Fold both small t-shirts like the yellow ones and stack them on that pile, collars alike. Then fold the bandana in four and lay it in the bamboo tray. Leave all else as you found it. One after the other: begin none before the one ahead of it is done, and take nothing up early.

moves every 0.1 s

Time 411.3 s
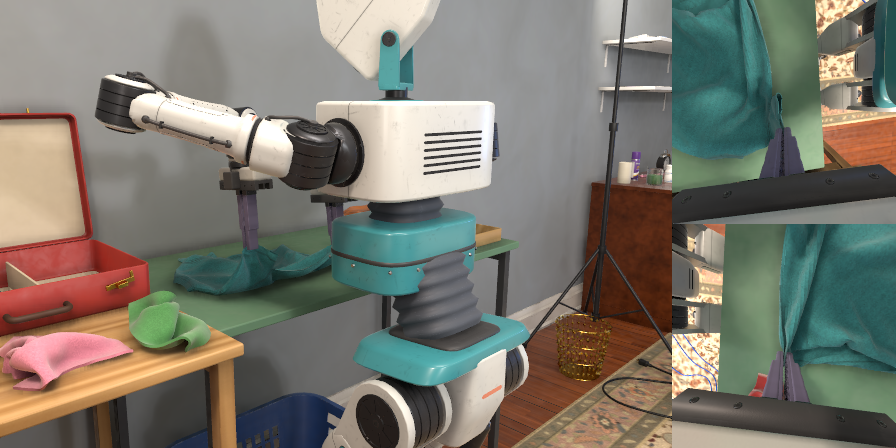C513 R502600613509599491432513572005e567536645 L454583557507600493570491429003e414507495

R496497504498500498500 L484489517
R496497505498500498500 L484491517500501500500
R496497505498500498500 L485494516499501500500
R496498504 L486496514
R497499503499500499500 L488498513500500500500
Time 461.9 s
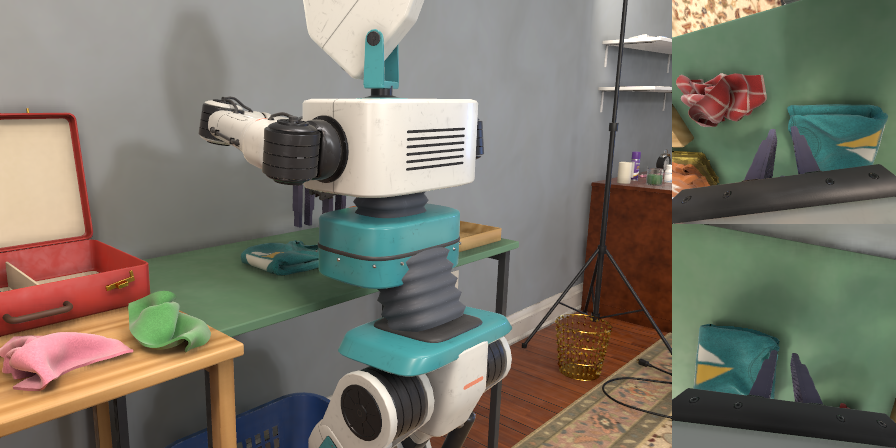C513 R478591649497600504573500569025e554533651 L499591624497595532427520435027e441517558

hold
R504494507 L497495498499493497503
R507488514501500501503 L494489496498486495507
R508486516 L492487495498484495500
R508487515501500501500 L492488495498484495504
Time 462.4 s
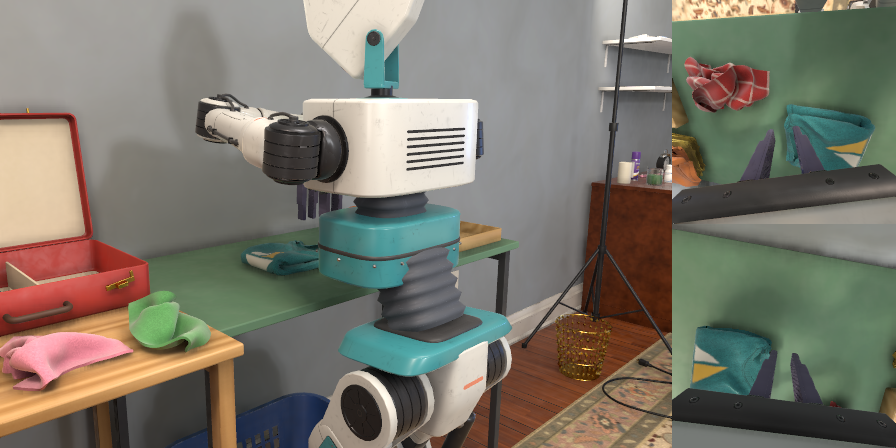C513 R480586655495600505573500569025e557531652 L496587623497596529442523422038e440515557

R508487515 L492488496497484495500
R508487514501501500500 L493489496497484495504
R508488514501501501500 L492490496497483495500
R508489514 L492491496498483495504
R507490514501500500500 L492492496498484495500
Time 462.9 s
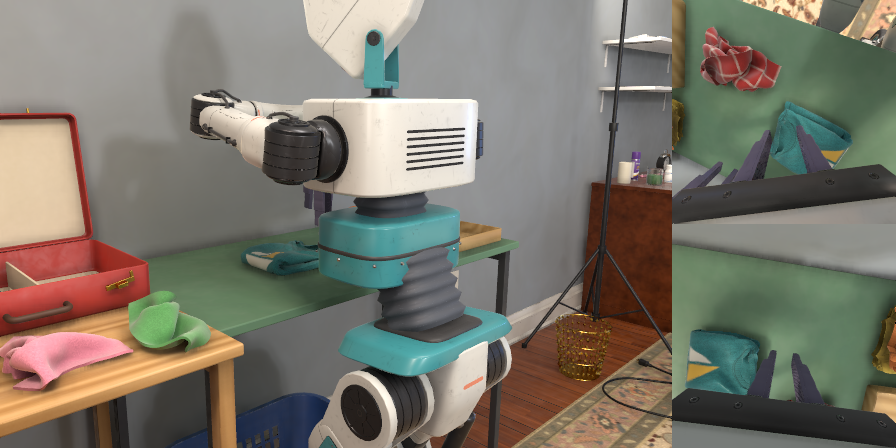C513 R485580662494600506573500568028e562528652 L492581620498597524472523407046e437513555

R507491513501500500500 L492493496497484495504
R507491513501500501500 L491494497497484495500
R507492513501500501503 L492495497498484495505
R507493512 L492496496498483496500
R507493512501500501504 L491497496498482497504
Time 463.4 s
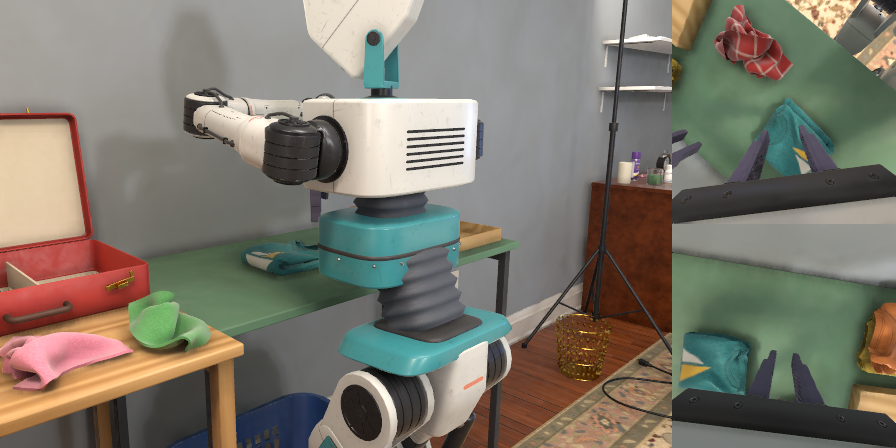C513 R489575669493599508573500568029e565526653 L487578618500598520504520402059e434513552

R507493512 L490498497498482497500
R507494513 L490498497497483497504
R506494513 L489498497497483497500
R507495512501500500503 L489498497498482498505
R507495511 L489498496498482498500
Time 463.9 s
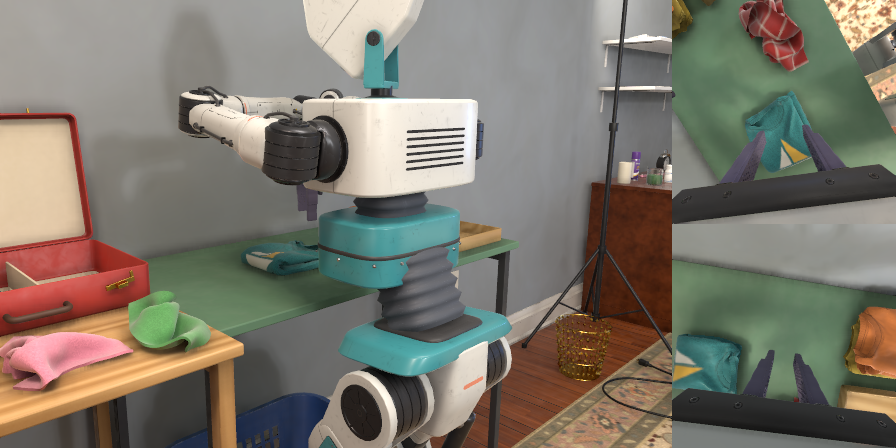C513 R493572676492599509573500568035e568525653 L482577617499599515538514409068e432512551

R507495511 L489498497498483497504
R506495511 L489498498498483497500
R506496510501500501503 L490499498498482498504
R506496509 L491499499498482498500
R506496508 L492499500498483497504
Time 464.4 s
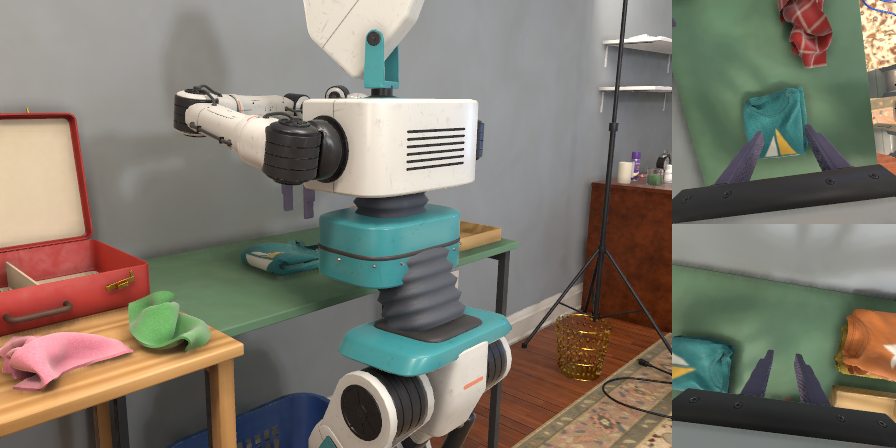C513 R496569682491599510573500568038e570524653 L476576616500599511567508426080e430512549

R504497507 L493500500498483497500
R504497505500500500503 L494500501498483498500
R504497504 L496500502498483499500
R504497504 L496501503498484499505
R503498503 L496502503498484499500
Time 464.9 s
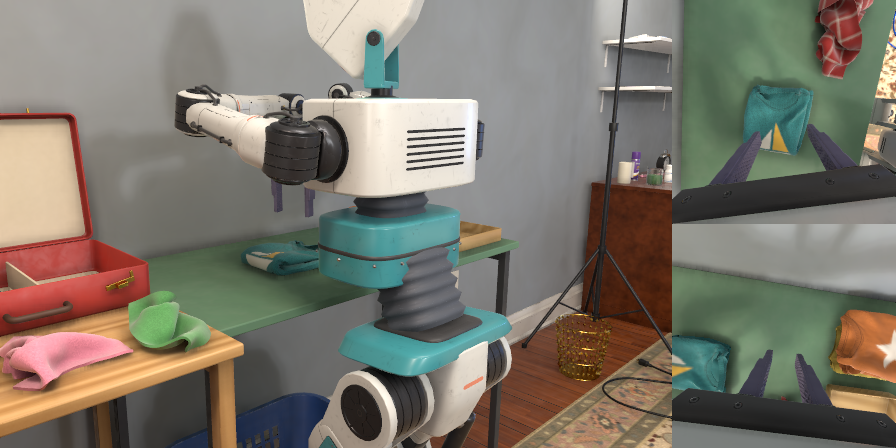C513 R498568684491599510573500568041e572523653 L473576617501600508587503451085e431512549

R503498503500501500503 L496503503498484500500
R503498503 L496503502499484500500
R504498503 L496503503499484500504
R503498503 L496505503499484500500
R502498503501500500503 L497506503498484499500
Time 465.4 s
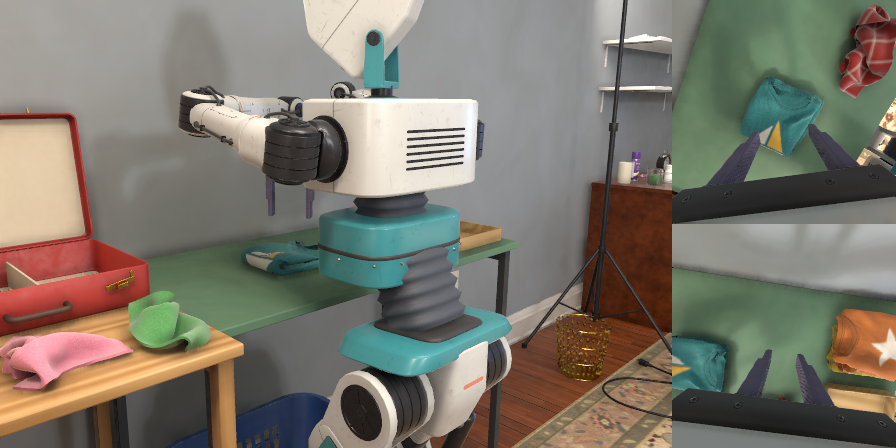C513 R500567686491599510574500568044e572523653 L471578618499600505597502477089e433512551

R502498502 L497506503498484499500
R502499501 L497506502499484500504
R502499501 L497506502499484500500
R501499501 L497507502498484500500
R501499501 L498508502498484500500
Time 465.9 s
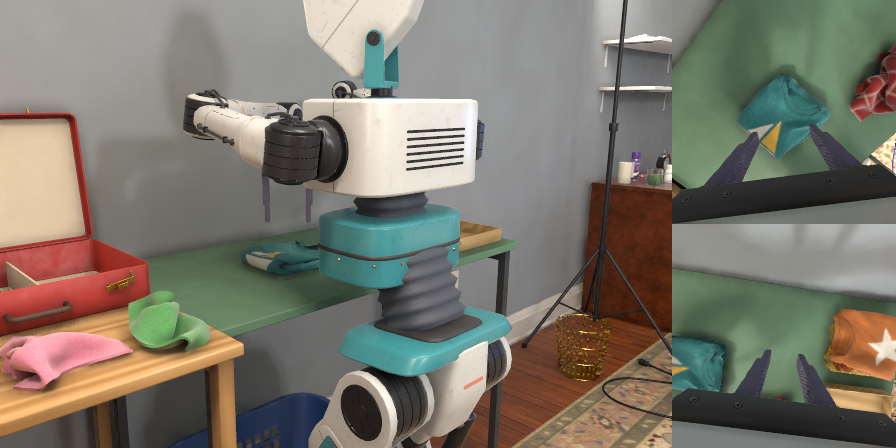C513 R501566686491599511574499568047e573523653 L470582619499600501600501508093e434513553

R501500501499500500504 L498508502499484500500
L498508502499483500500
R499500500500500500506 L499510501499483501503
L500512501499483502500
L500514502500483502500
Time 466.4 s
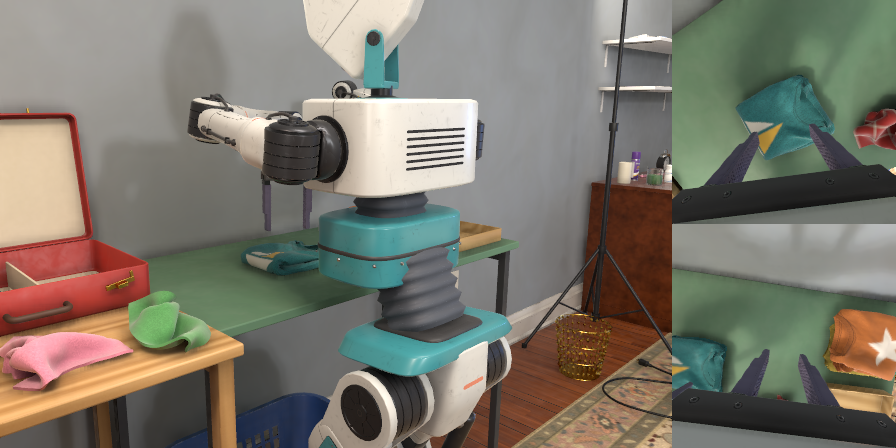C513 R501566687491599510574500568053e573523653 L469588620497600498591503542093e436515555

L499515502500483501500
R500500500500500500503 L499517501499484501500
L500518501499484502500
L501517501500484502500
L500511501500490501500
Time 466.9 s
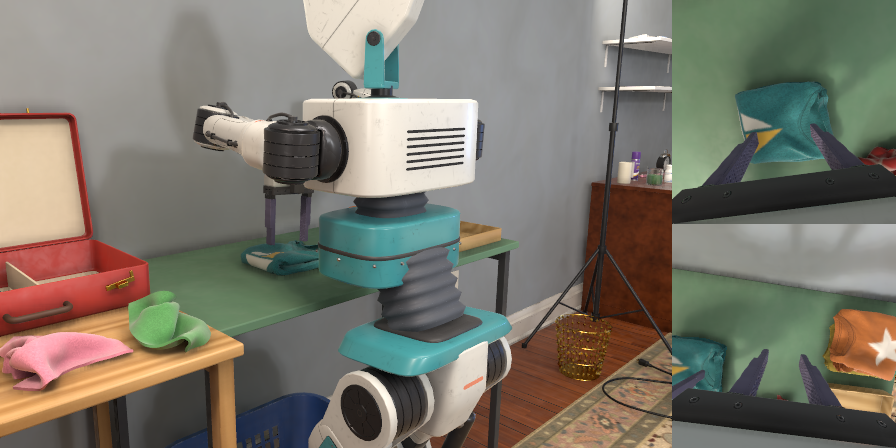C513 R501566687491599510574500568056e573523653 L469597621496600496574506567096e438519557

hold
hold
hold
L500504500
L500509500
L500512500
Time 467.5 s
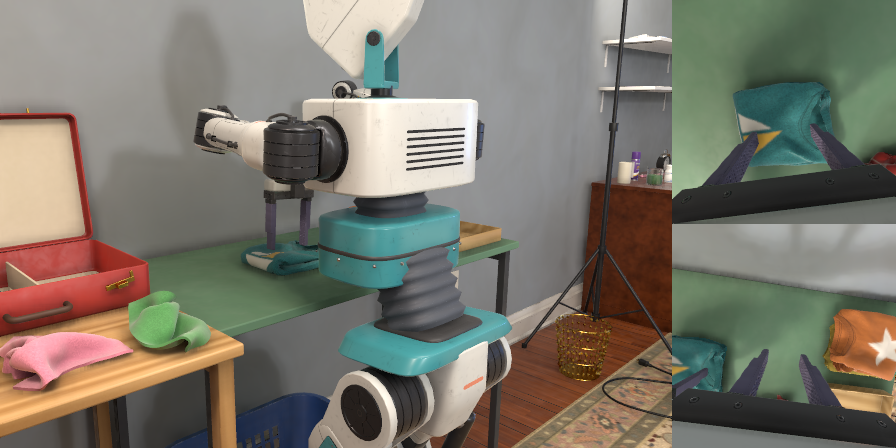C513 R501566687491599510574500568056e573523653 L469600621496600496573506568096e439521557

L501511500
L501511500
L500510500501500499500
L500506500501500499497
L500502500500500500509
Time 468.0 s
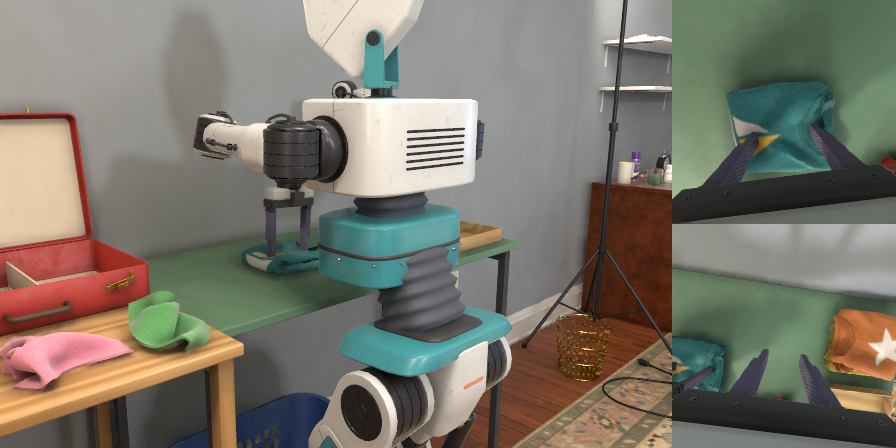C513 R501566687491599510574500568056e573523653 L469604621497600497573505568096e438524557

L500500500
hold
hold
hold
hold
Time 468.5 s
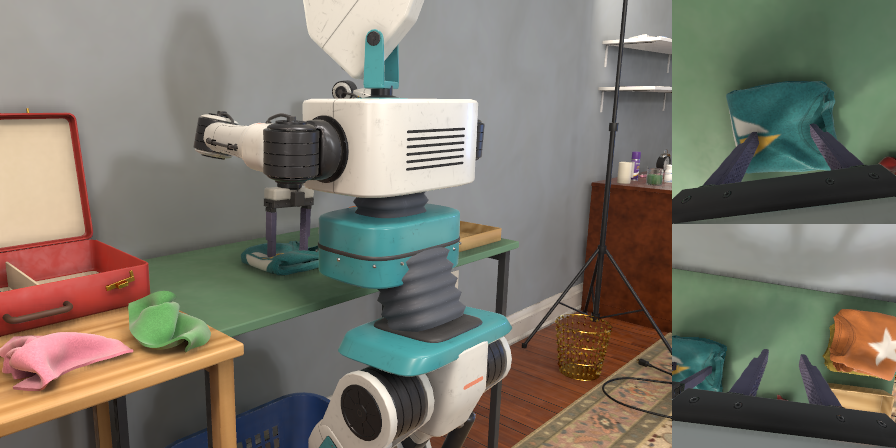C513 R501566687491599510574500567056e573523653 L469604621496600496573505568095e439524557

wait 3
L500501500
L500502500
hold
L500501500
L500501500
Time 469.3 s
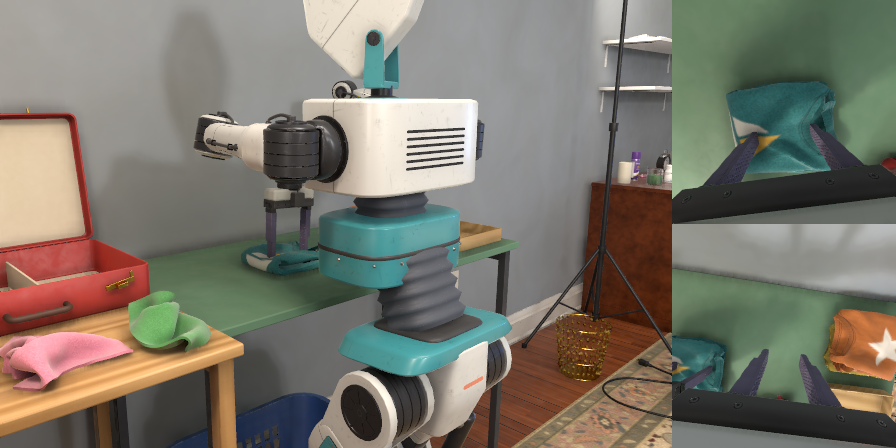C513 R501566687491599510574500568056e573523653 L469605621496600496573505568095e439524557

L500502500
hold
hold
L500501500
hold
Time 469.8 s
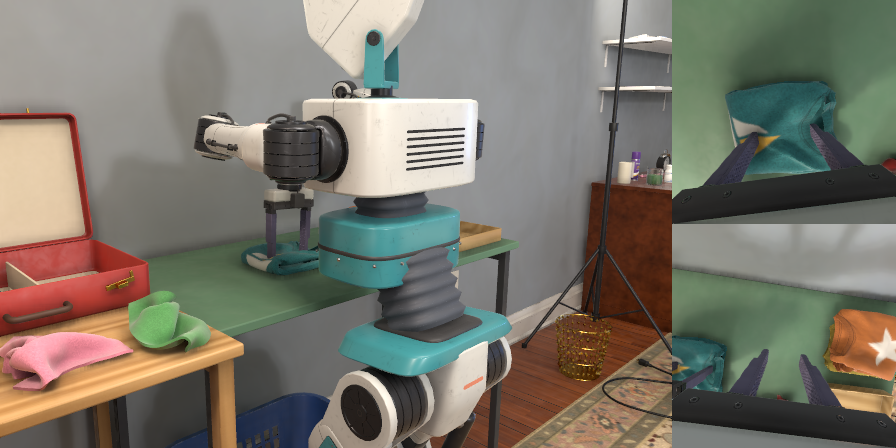C513 R501566687491599510574500568056e573523653 L469606621496600496573505568095e439524557

L500502500
hold
hold
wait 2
L500501500500503500500
L500501500500507500500
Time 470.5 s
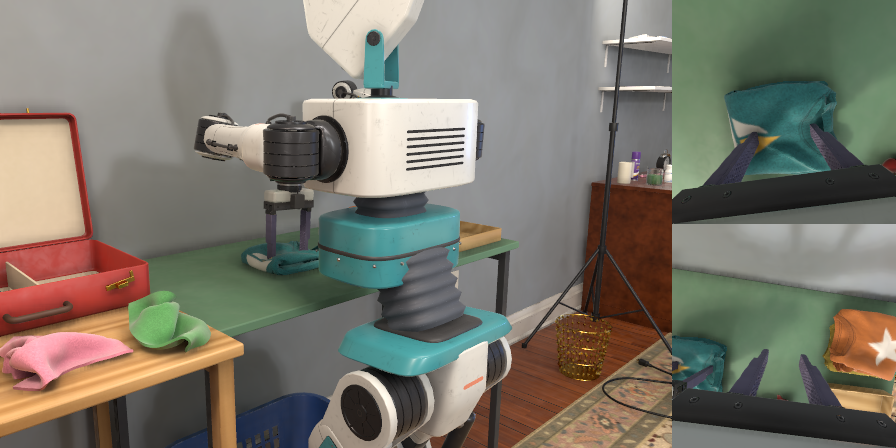C513 R501566687491599510574500568056e573523653 L469606621496600497575505566095e439525557

L500502499500510500500
L500502499500511500500
L500501500500512500500
L500501501500512500500
L500501500500511500500
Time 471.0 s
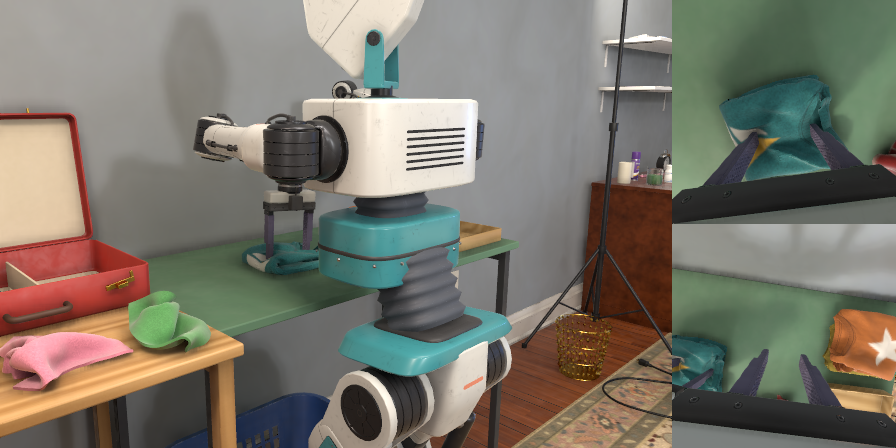C513 R501566687491599510574500568056e573523653 L469607621496600497587505549095e438525557

L499501500500511500500
L499501500500511500500
L500501500500511500500
L500502500500511500500
L500502500500511500500
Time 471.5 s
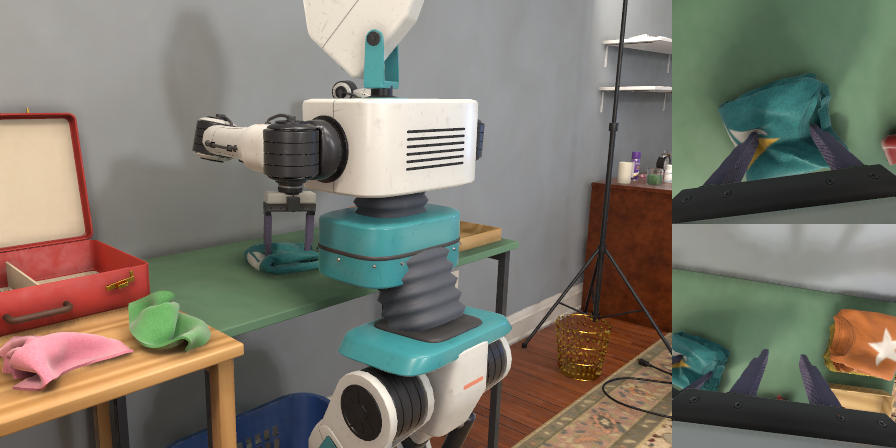C513 R501566687491599510574500568056e573523653 L469607621495600498595505532095e438526557

L500501500500511500500
L500501500500512500500
L500501500500512500500
L500501500500511500500
L499501500500511500500
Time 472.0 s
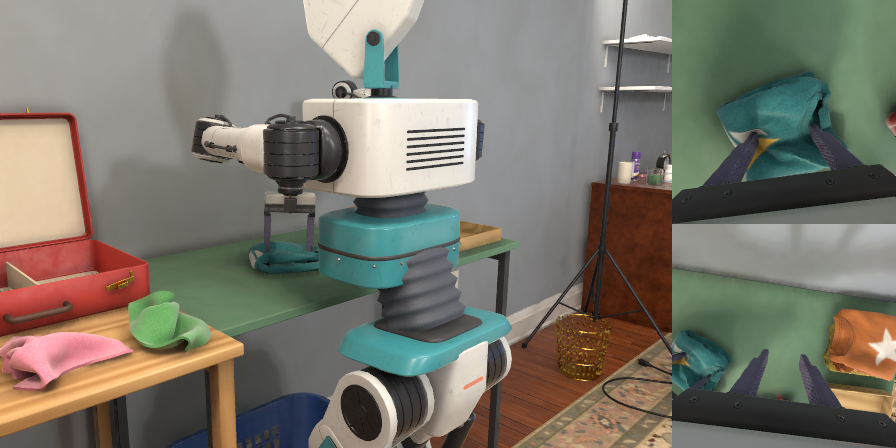C513 R501566687491599510574500568056e573523653 L469608621495600499599505509095e438526556

L499501500500511500500
L500502500500511500500
L500501500500512500500
L500501500500512500500
L500501500500511500500
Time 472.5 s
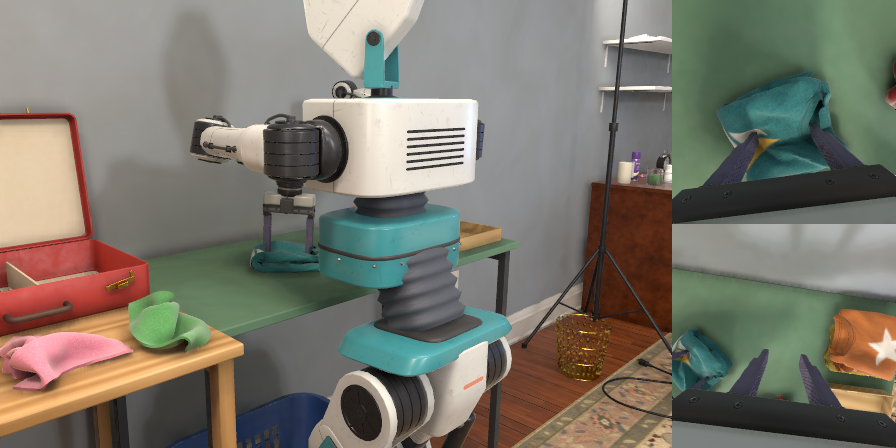C513 R501566687491599510574500568056e573523653 L469608621495600501599505487095e437526556

L500502500500511500500
L500501500500512500500
L500501500500512500500
L500502500500511500500
L500502500500511500500
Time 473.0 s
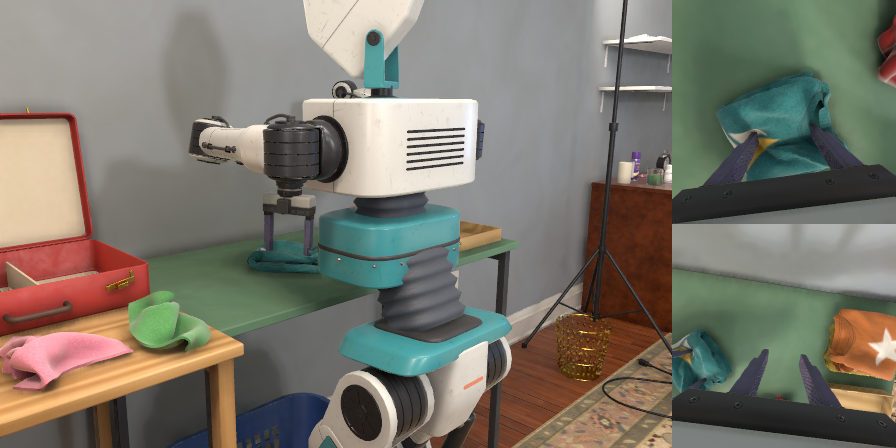C513 R501566687491599510574500568056e573523653 L469609621496600502594505466095e436526555

L500501500500511500500
L500502500500511500500
L500502500500512501500
L499502500500512501500
L499502500500511500500
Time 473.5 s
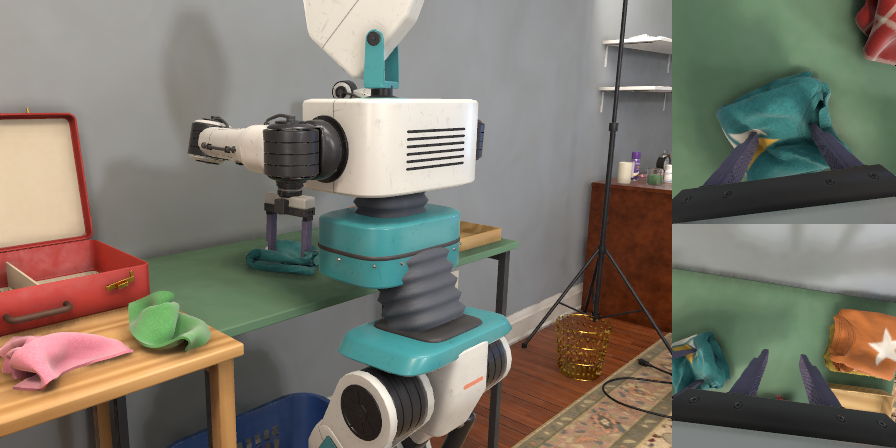C513 R501566687491599510574500567056e573523653 L469609621496600503584505446095e436527555

L499502500500511500500
L500502500500512500500
R500500500 L500502500500512500500
L500502499500511500500
L499502500500509501500
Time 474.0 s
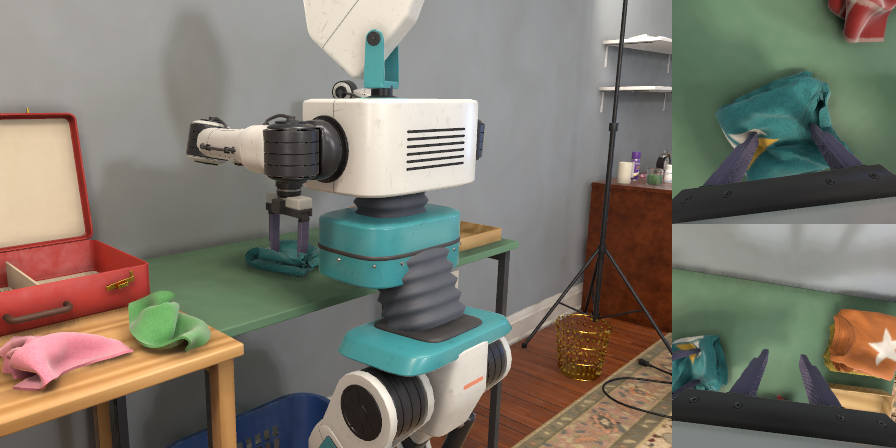C513 R501566687491599510574500568056e573523653 L469609621497600503571505430095e435527555

L499502500
hold
L499502500501500500500
hold
hold
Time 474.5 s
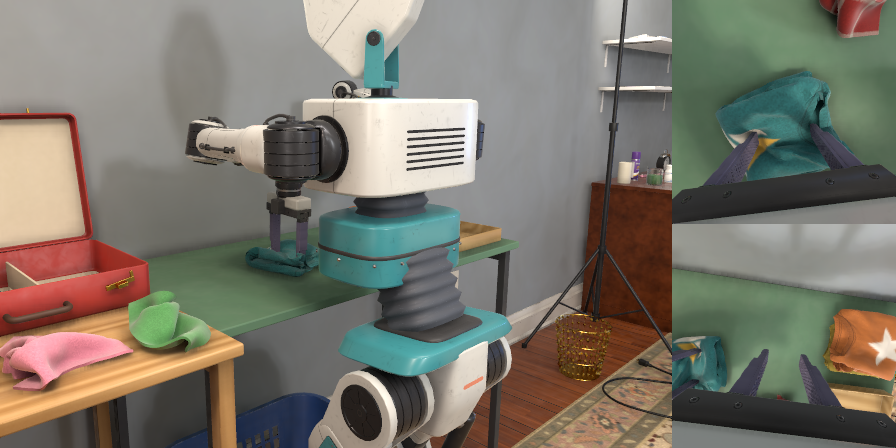C513 R501566687491599510574500568056e573523653 L469609621497600504568505427095e435527554

hold
L500503500500502500500
L500503500500507500500
L499502500500511501500
L499502500500512501500
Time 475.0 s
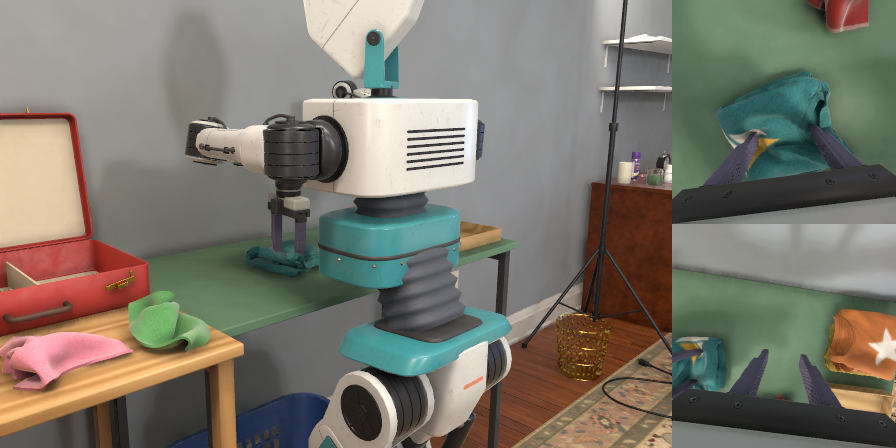C513 R501566687491599510574500567056e573523653 L469609621497600504559505419095e435527554

L499502500500511500500
L499503500500511500500
L499503500501512501500
L499502500501512501500
L499502500500511500500
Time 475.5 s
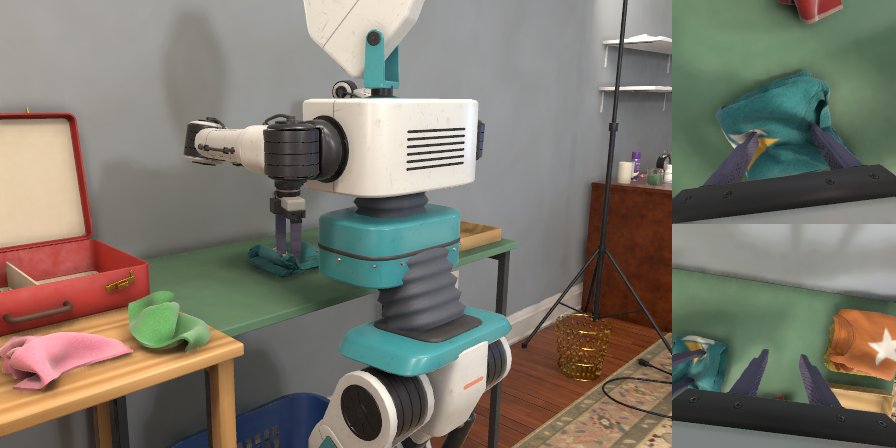C513 R501566687491599510574500567056e573523653 L469609621498600505540505409095e434527554

L499503500500511500500
L499502500500512500500
L499502500500512500500
L499503500500511500500
L499503500501511501500
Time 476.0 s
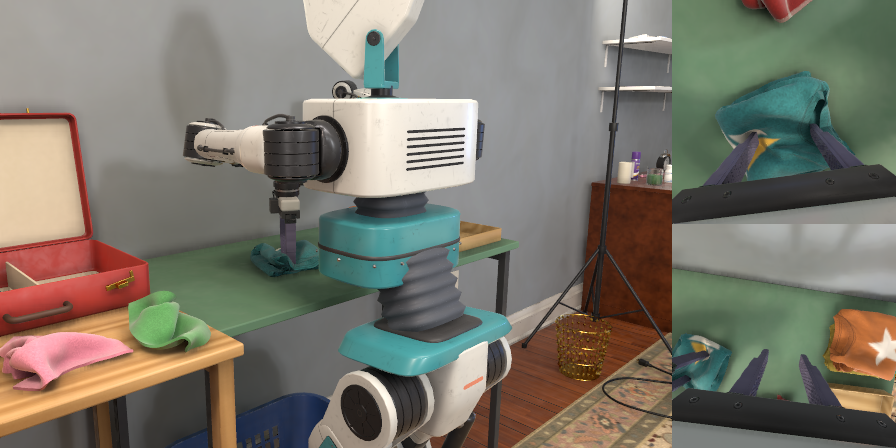C513 R501566687491599510574500567056e573523653 L469609621500600505520505402095e434528553

L499502500501511501500
L499502500500512500500
L499503500500512500500
L499503500501511500500
L499502500501511500500
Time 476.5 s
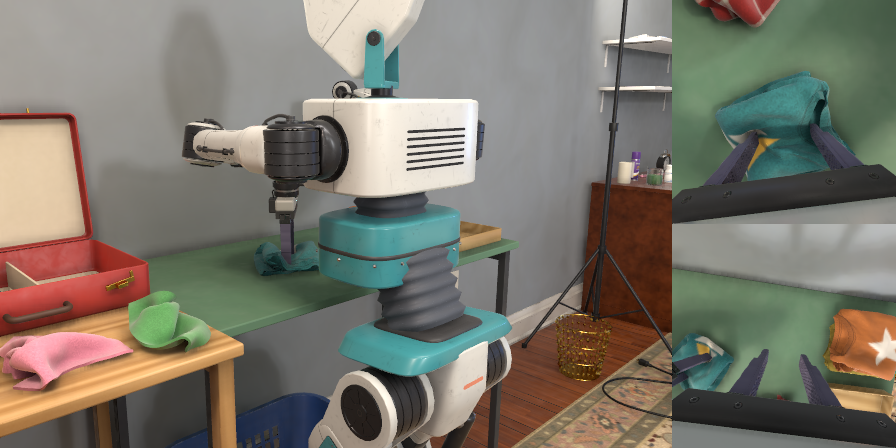C513 R501566687491599510574500568056e573523653 L469609621500600505498505400095e433528553

L499502501500512500500
L499503501500512500500
L499503500501512500500
L499502500501512500500
L499502500500511500500
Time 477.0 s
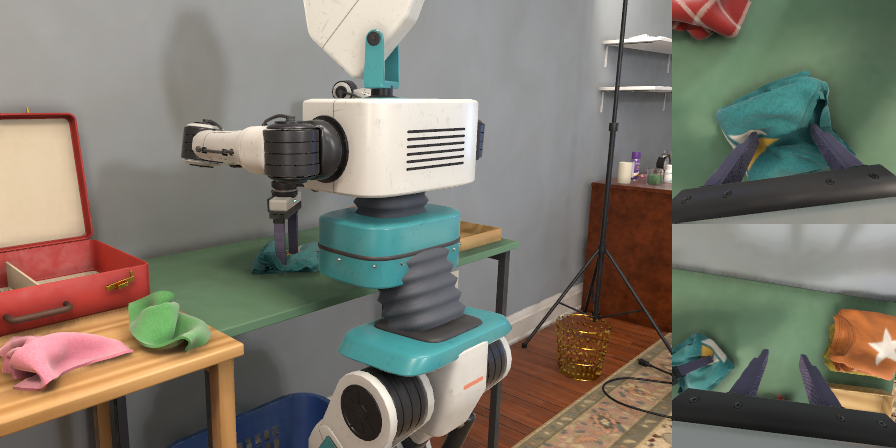C513 R501566687491599510574500568056e573523653 L469609621502600505476505403095e433528553

L499502501500511500500
L500502501501512500500
L500502500501512500500
L499502500500511500500
L499503501500511500500
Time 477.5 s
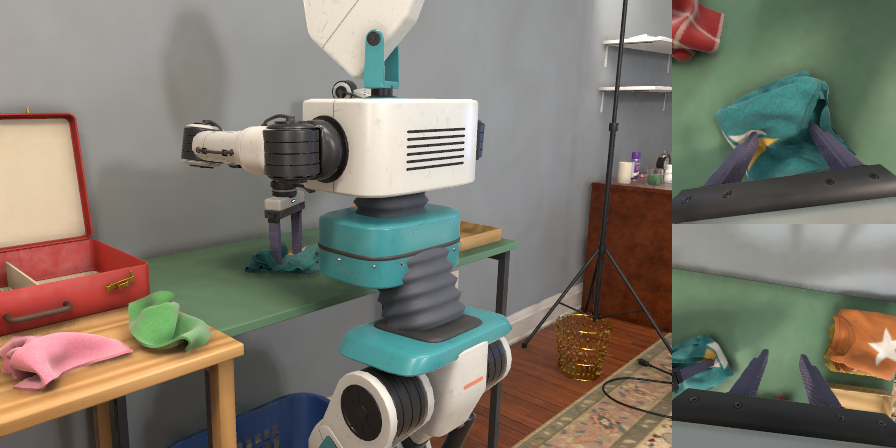C513 R501566687491599510574500568056e573523653 L469609621502600504456505410095e433528553

L500502501501512500500
L500502500501512500500
L500502500500511500500
L500502500500511500500
L500502501500512500500
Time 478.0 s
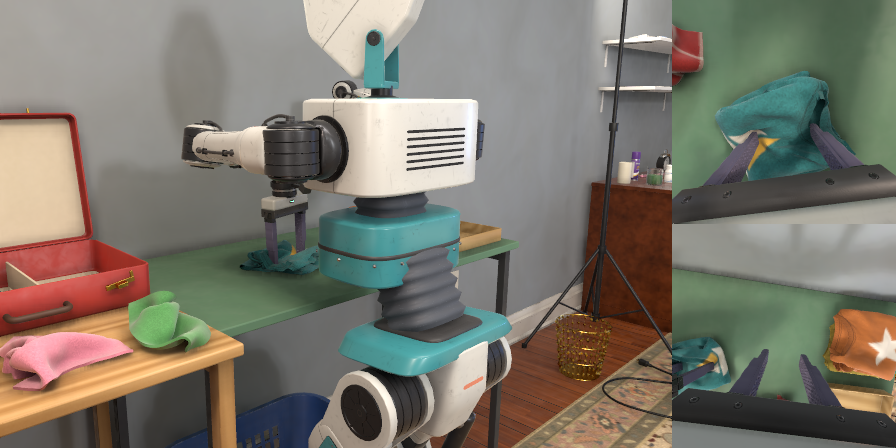C513 R501566687491599510574500568056e573523653 L469609621503600504438505422095e433529553

L500502501500512499500
L500503500500511499500
L500503500501509500500
hold
hold
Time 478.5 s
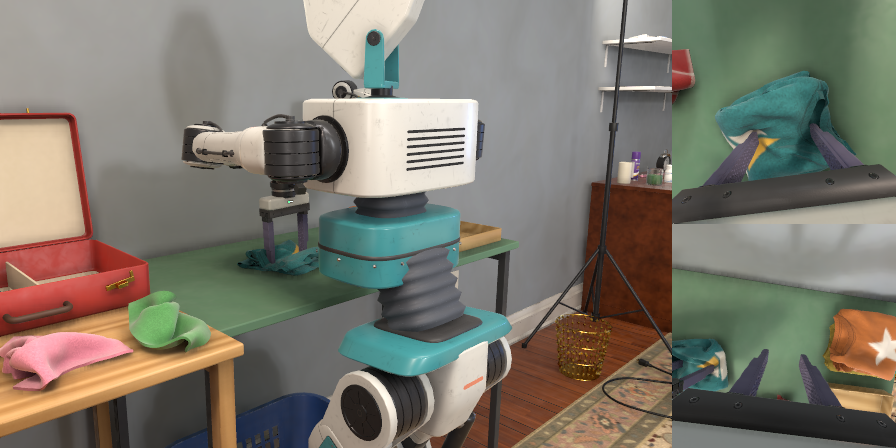C513 R501566687491599510574500568056e573523653 L469609621503600504427505432095e433529553

L500502500500500499500
hold
hold
hold
R492500495500499500500 L500493500501499500500
R485500489500498500500 L500484500502499501497
